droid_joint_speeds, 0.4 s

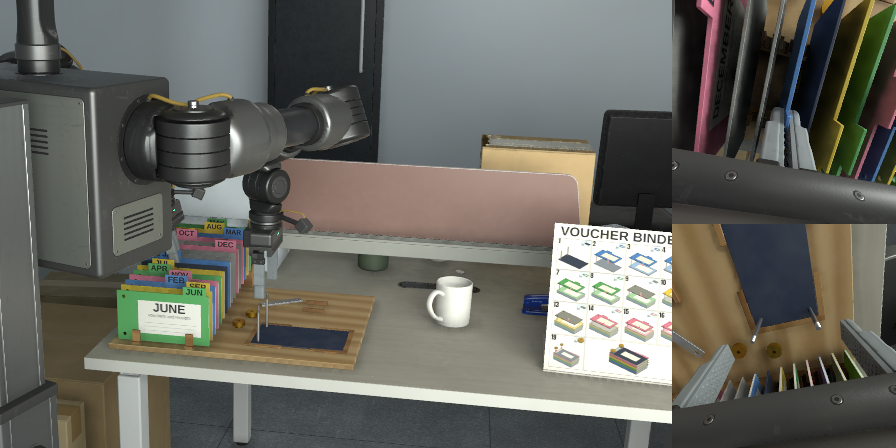R joints 91 11 -112 85 -68 3 57, 545 -109 878, 1 0 -100, -96 -29 0, 110. L joints 100 19 -127 95 -41 5 -86, 554 121 889, 7 -23 -97, -96 -30 0, 3. Torso joints 767. Base. Camera -981 -974 1489, 87 41 -27, 43 -90 3

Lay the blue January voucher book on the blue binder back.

[0.05, 0.12, 0.04, 0.34, 0.04, -0.20, 0.09, 0.00, 0.17, 0.02, 0.08, 0.10, -0.11, 0.09, 0.09, 1.00, 0.000, 0.000, 0.000, 0.000]
